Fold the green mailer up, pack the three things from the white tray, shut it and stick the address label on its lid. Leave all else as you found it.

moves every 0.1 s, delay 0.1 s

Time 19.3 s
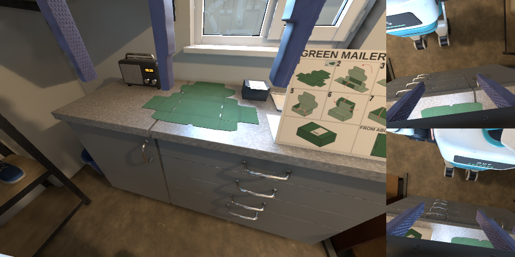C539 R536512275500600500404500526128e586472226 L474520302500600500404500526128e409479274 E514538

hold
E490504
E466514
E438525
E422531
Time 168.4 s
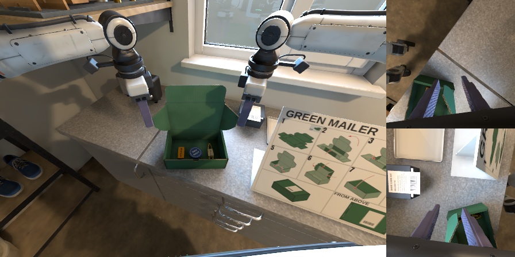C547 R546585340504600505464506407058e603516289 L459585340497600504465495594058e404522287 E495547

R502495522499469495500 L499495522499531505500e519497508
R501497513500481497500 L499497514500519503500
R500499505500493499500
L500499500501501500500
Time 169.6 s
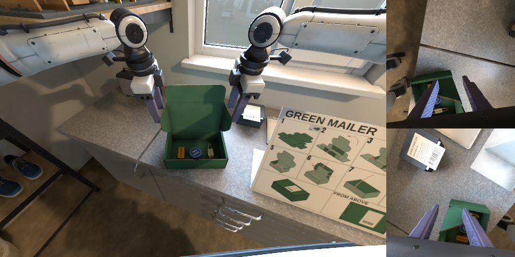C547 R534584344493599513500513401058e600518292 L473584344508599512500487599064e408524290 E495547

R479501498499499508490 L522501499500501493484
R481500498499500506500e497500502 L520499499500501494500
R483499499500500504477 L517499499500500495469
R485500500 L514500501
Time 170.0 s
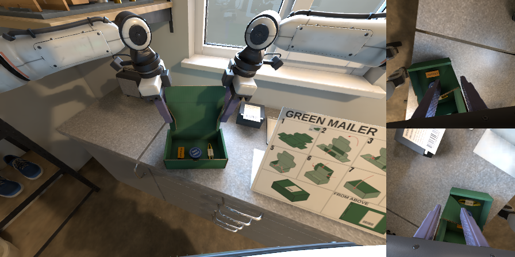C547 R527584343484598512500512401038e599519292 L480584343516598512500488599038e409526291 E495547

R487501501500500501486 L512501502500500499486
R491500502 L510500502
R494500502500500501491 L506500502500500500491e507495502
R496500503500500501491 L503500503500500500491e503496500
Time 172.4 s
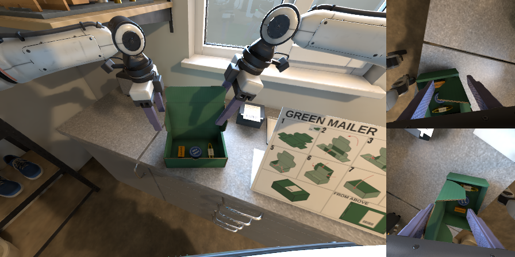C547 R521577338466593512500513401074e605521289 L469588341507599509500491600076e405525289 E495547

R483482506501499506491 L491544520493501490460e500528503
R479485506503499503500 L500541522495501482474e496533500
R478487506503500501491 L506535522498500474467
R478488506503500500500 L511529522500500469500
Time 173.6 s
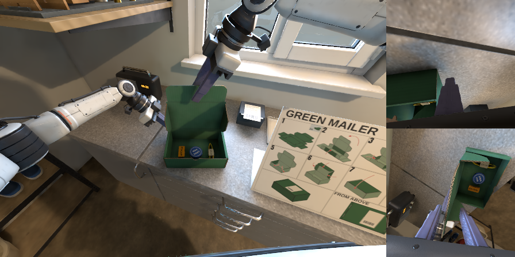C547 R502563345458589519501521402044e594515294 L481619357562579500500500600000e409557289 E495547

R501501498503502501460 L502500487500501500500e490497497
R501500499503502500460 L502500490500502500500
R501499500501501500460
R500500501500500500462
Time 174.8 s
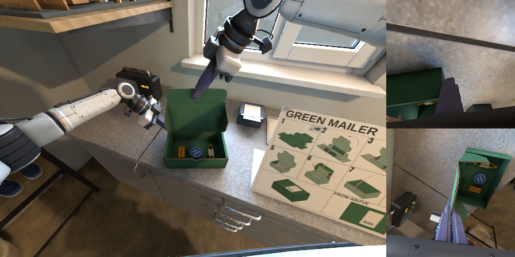C547 R502563344458588522499524403002e596515293 L481619353562579499502500600000e406557288 E495547

R502505493530501499500e523492483
R502507491534500499500e520490483
R501508492532500499500
R500509493529500499500
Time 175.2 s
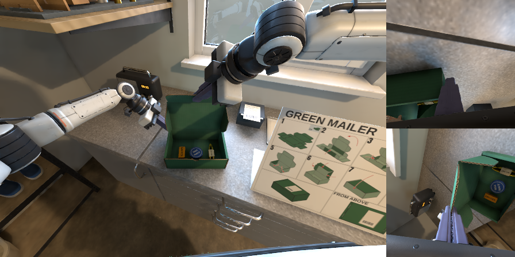C547 R503565341459571557498562421002e603513288 L481619353562579499502500600000e406557288 E495547

R500510494528499499500
R499510495528499499500 L500500500
R499510496527500499500
R499510498527500499500e482533517
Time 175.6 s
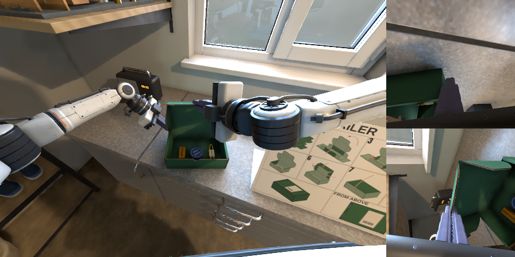C547 R503568338459539582499590457002e604521290 L481620353562579499502500600000e406557288 E495547

R500510499528501499500
R500511499529501499500
R500510500528501499518
R500504500509501500500
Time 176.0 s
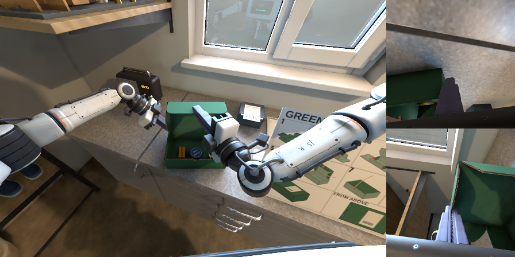C547 R503572337459501591500600499002e597538296 L481620353562579499502500600000e406557288 E495547

R500496501485501500528
R501492501473501499500e521479490
R501492501471501499500e521476488
R500493502471500500505e514467489
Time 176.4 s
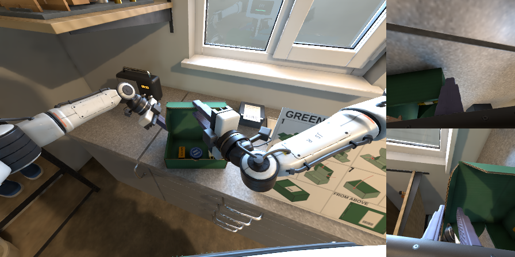C547 R503570338459520589500598478030e599538295 L481620353562579499502500600000e406557288 E495547

R500493503471500500500
R501492503472500500504
R500483490477500501500
R498473477485500500512
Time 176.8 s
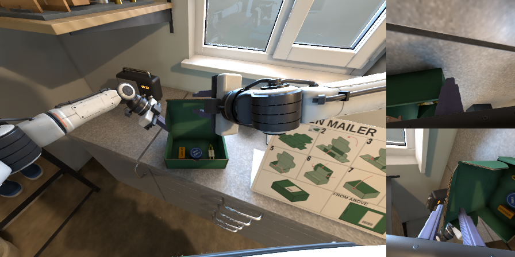C547 R503565337459556572499578438039e605520288 L481620353562579499502500600000e406557287 E495547

R491472484490503497500
R482475502491507493512e461465510
R474479516490509490500e446465513
R472482522490510489500
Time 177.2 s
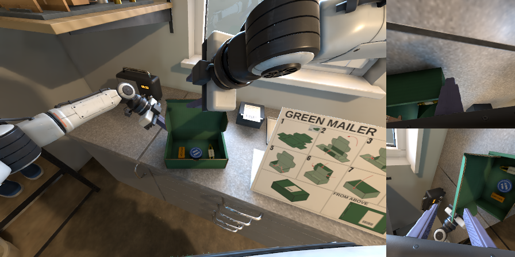C547 R495552337470570565500568427063e591505292 L481619353562579499502500600000e406557288 E495547

R480500525487510488500
R491520527482510488500
R498521520486506492500
R501509508
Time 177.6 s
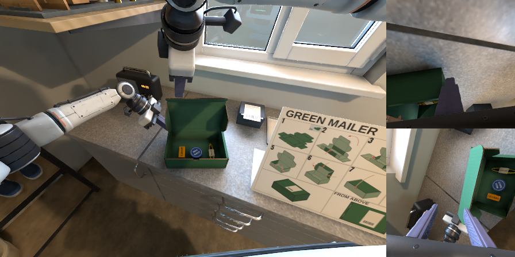C547 R490556346490586550500550413063e570503297 L482619353562579499502500600000e406556287 E495547

hold
hold
R501507494499500500500 L501500498500499500500
R501514487496500500500 L501501497
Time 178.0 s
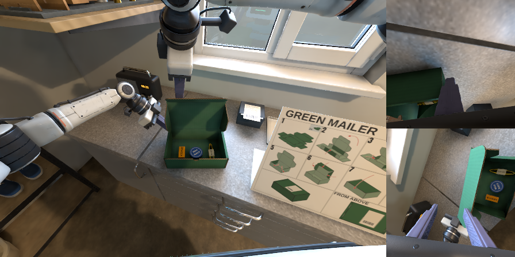C547 R490557347490586550499550413063e570503297 L482619353562579499502500600000e406556288 E495547

R501518481494501498500
R501521477494502495500
R500528476493503493500
R500533476493503494500e486505504
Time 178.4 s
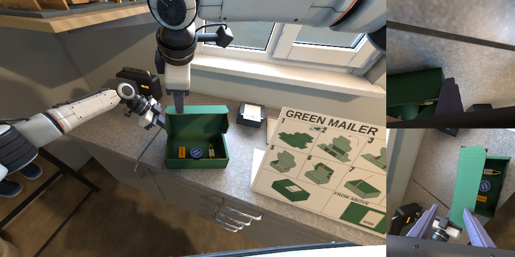C547 R490567336497591541500541409063e567506299 L482619353562579500501500600000e405557287 E495547

R500534478496502497500e492507504 L500500500
R500534480e497509504
R500536482
R500536485
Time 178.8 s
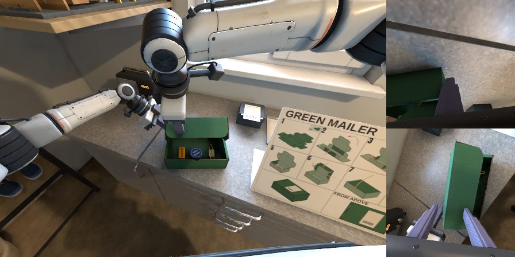C547 R490580328500593538499538407063e565508300 L482619353562579500501500600000e405557287 E495547

R500532490
R500526494
R500522498
R500518501
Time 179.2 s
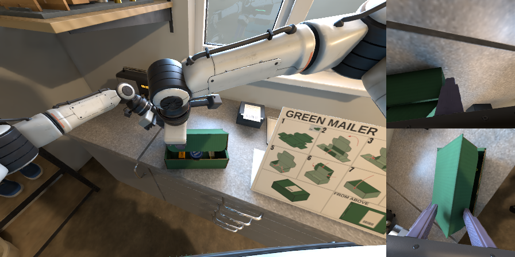C547 R490593323500593537499537407063e564514302 L482619353562579500501499600000e405557287 E495547

R500515502
R500514502
R500515500
R500514498499500500500e496504501
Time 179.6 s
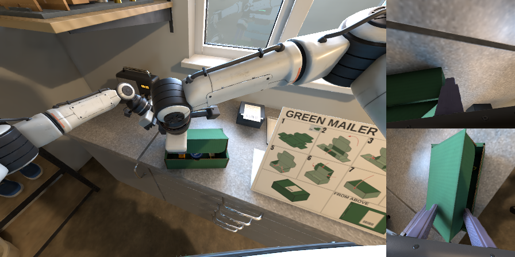C547 R490599323500593537499537407063e563518303 L482619353562579500501500600000e405557287 E495547

R500511497493500499500
R500507498486500499500
R500505498482500500500
R500506497481500501500
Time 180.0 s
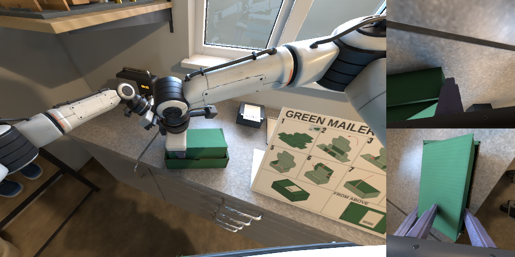C547 R490603321501597525500525403064e563520304 L482619353562579500501499600000e405557287 E495547

R500507496480500500500
R500508496480500500500
R500508496482500501500
R500507497486500501500
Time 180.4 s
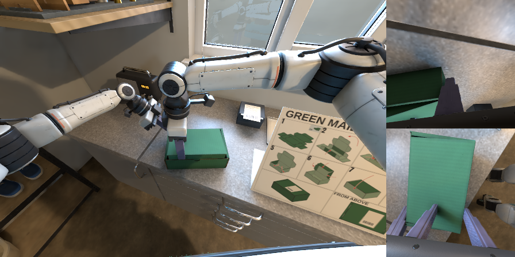C547 R490605319501600497500497400064e563527305 L482620352562579499501500600000e405557287 E495547

R500507498491500500500
R500506499
R500504499
R501500499500502500504 L497498501
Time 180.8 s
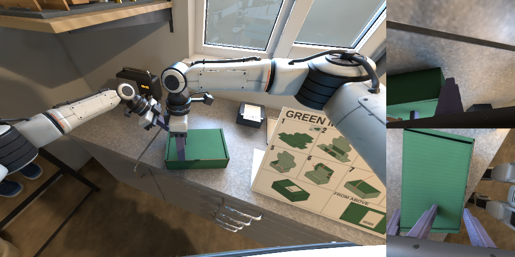C547 R490607319500599487500487401063e562531306 L482619352562579500501500600000e405557287 E495547

R504487497502508500500e510486498 L483493508
R509474494505516500509 L467486514500499500510
R515475492508525500500 L458480506502499501507
R518486490510531500513 L455477493505499502514
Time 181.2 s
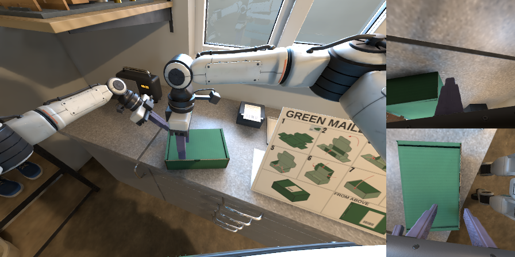C547 R493600317498600493482493402072e566526305 L472615356562579500500499600000e403555287 E495547

R519493489510532500500 L460478481509498503500
R518495489509531501507 L468480473512496505516e449484458
R518497489507532501500e515485493 L471479467514496506500
R519500488506534502507e512488494 L470477465516497506520
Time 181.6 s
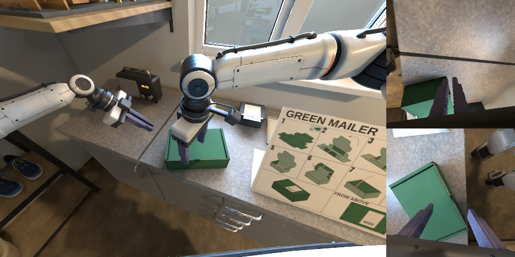C547 R502597312498600509439506421084e576518302 L455606347556581516496483599012e384549273 E495547

R518504488504535503500e512492495 L471477477522501506500
R517508487502536504507 L473477495531508507500
R517512487502536505500 L477480511535513509500
R517516488501536505500 L481482521536515509500
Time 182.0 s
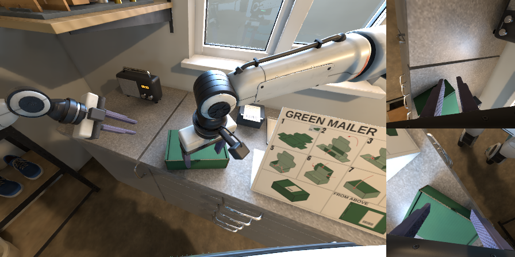C547 R509600306500599516407506464098e582515299 L442596341550574545504446584030e368544250 E495547

R513524492500528504500 L485483523535515508500
R507532498500516503500 L486484521532514507500
R503532501500508501500e497516505 L488487518526512506500
R502519501500503500500e497508503 L493493510515506504500
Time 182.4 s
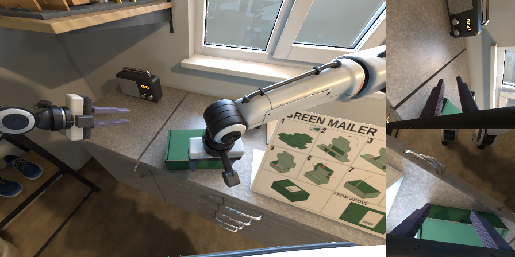C547 R514611304500598517400500499098e585520300 L436588350555551566527414544030e364545240 E495547

Re499500500
hold
L500499500
R499503502
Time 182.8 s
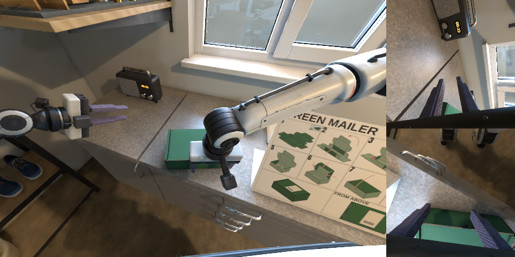C547 R514614304501598518400500500098e584521300 L435587352556547568530412536030e364546239 E495547

R500515507500499500500
R500521511500497500500
R497513515
R493504518
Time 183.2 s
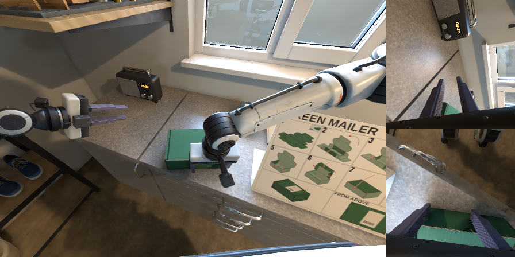C547 R514620308500598517400501498098e583525301 L435586352556547568530412536030e364546238 E495547

R490500521501499501500
R488500524500498500500
R486499527500497500500
R484499529e485501504
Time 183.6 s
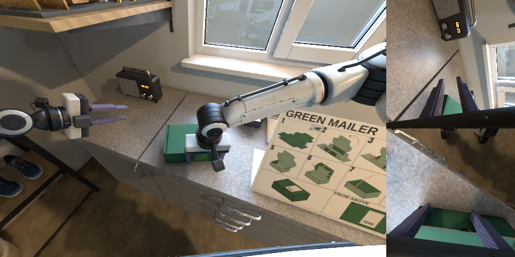C547 R510620317500599517400501495098e581527302 L435586352556547568530412536030e364546239 E495547

R483500530501498500500e483501504
R483500531501497500500e482504504
R482500531e481507504
R482500530500498501500e482505503
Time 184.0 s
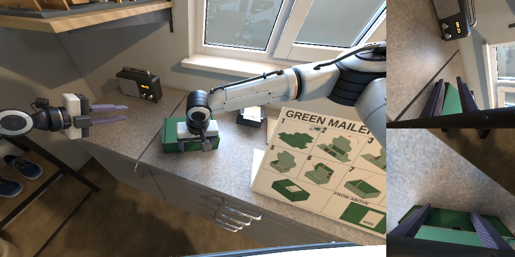C547 R502620330499598517400501492098e573528304 L435587352556547568530412536030e364546239 E495547

R482500529501497501500
R484499526
R487499522501498500500
R489500518
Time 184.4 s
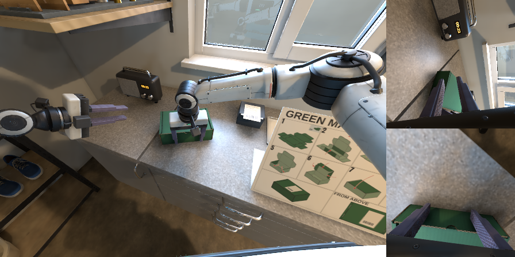C547 R495620342498598517401500489098e565531306 L435587352556547568530412536030e364546239 E495547

R491500513
R494500509
R498500505
hold
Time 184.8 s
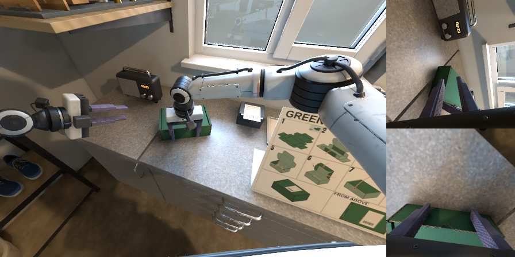C547 R492620348498598517401500488098e559533306 L435587352556547568530412536030e364546239 E495547

R500500500500499500500
hold
hold
R517488498
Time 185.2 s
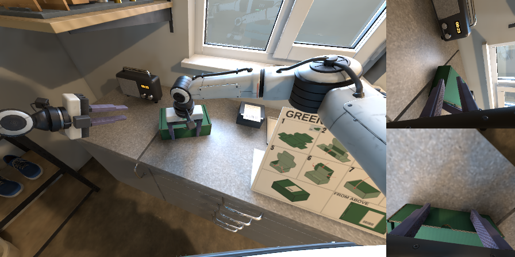C547 R492620348498598517401500487098e559533306 L435587352556547568530412536030e364546239 E495547

R532475496
R530464498e532476495
R517458499e519474494
R507454501e510476494
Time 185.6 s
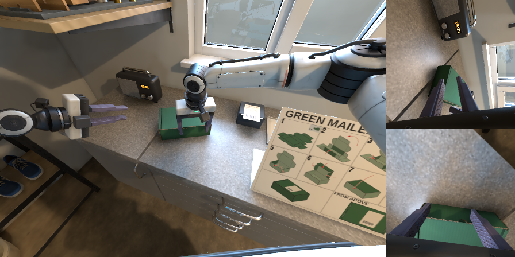C547 R502608347498598518401500487098e569527305 L435587352556547568530412536030e364546239 E495547

R501455502e502479495
R500472501
R500491500
hold
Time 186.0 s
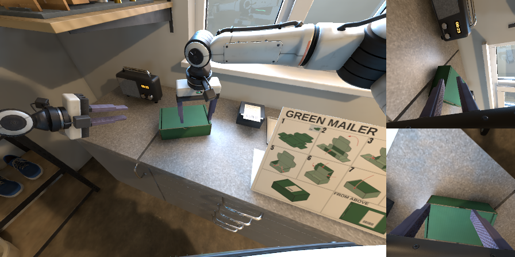C547 R503593347498598517401500487098e572518303 L435587352556547568530412536030e364546239 E495547

hold
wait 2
B500500495
B500500481
R501500500 L501500500 B500500463
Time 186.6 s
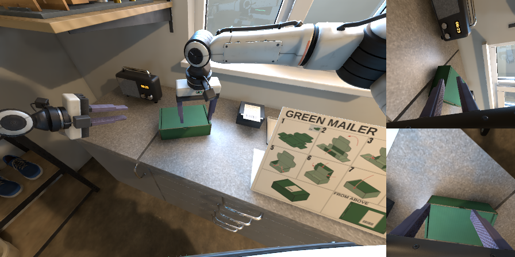C547 R503593347498598517401501487098e572518303 L435587352556547568530412536030e364546239 E495547

L502500501 B500500453
L502500501 B500500454
B500500466
B500500485
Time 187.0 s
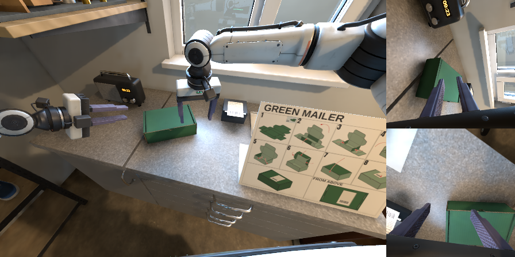C547 R504593347498598517401500487098e572518302 L435587352556547568530412536030e364546239 E495547

R498500500 L498500499
hold
R500500500
hold
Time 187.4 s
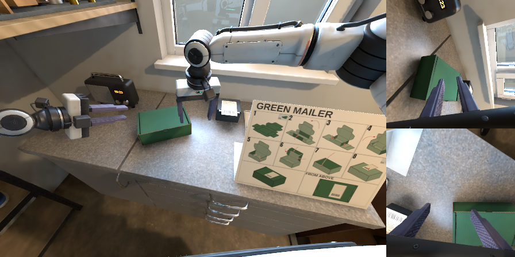C547 R503593347498598517401500487098e572518303 L435587352556547568530412536030e364546239 E495547

hold
hold
R485494511505481499482 L504499496502499499500
R471488521511461498462 L508497492504497497500
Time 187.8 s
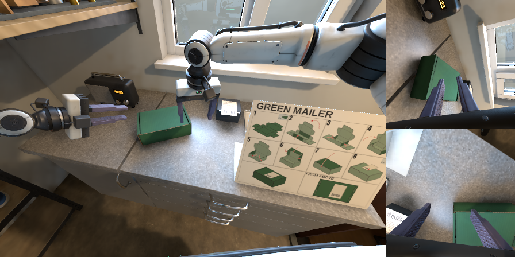C547 R503593347498598517401501487098e572518303 L435587352556547568530412536030e364546239 E495547

R466486524513455497500e487500501 L508497490504496497500
R465486524513455497460e486500501 L509497490504497497500
R465485524514455497500e487504502 L510496490505497497500
R465485523514455498460e490507502 L510497489505497497500
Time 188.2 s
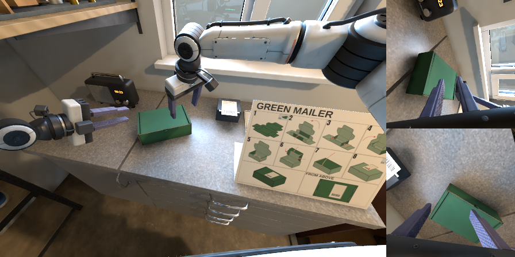C547 R490587357487595529428511432084e565519304 L438585348555540573525409532030e363545235 E495547

R465485522513455498460e487509502 L510497489504497496500
R465485521513455498460e483511502 L510497490504497496500
R465487520513456498477e478512501 L509497490504497497500
R468487518513459498500 L510496491504497497500
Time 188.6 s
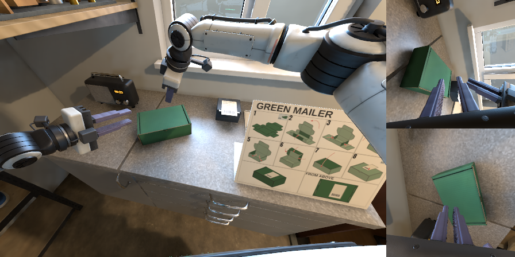C547 R474581367469590532488529405001e558523305 L442584343553532578518405527030e363548231 E495547

R479492512509473499500 L527497497504498496500
R492497505504489500500 L549499503503499496500e517551522
L561500507502499496500
R501500500 L563500506502499496500
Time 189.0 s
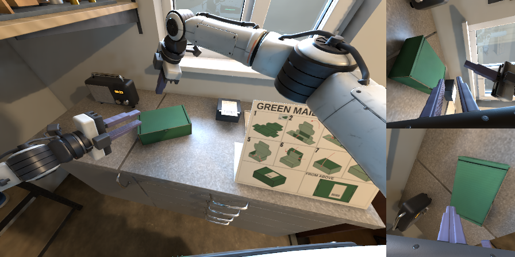C547 R465578372458587527527540412000e550526305 L455583341552525581512403522030e367562233 E495547

L563500506502499496500
L563501508501500496500
L562502512501500498500
L561503515501500499500
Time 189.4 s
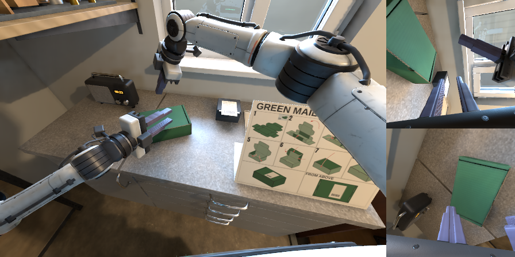C547 R465578372458587527527541413000e550527305 L486584345553520583506402520030e392590252 E495547

L561503517
L560504518
L560505518
L560504519500499500500
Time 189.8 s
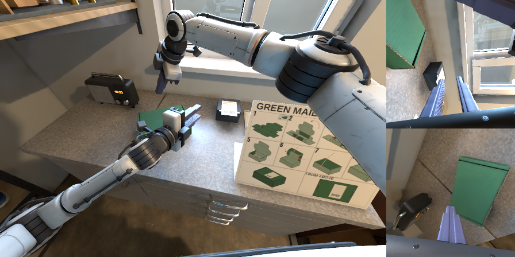C547 R465578372458587527527541413000e550526305 L510585351553519583505402519030e411596262 E495547

L560504519
L558505519
L539504512
L514501504
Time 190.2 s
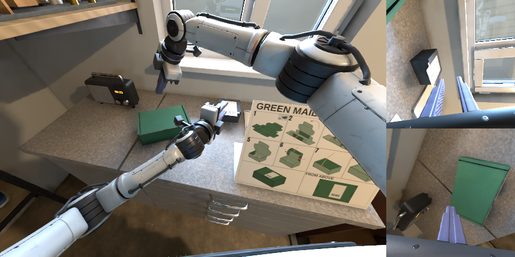C547 R465578372458587527527541413000e550526305 L536587359552519584505402519030e438597270 E495547

hold
hold
L500501501
hold
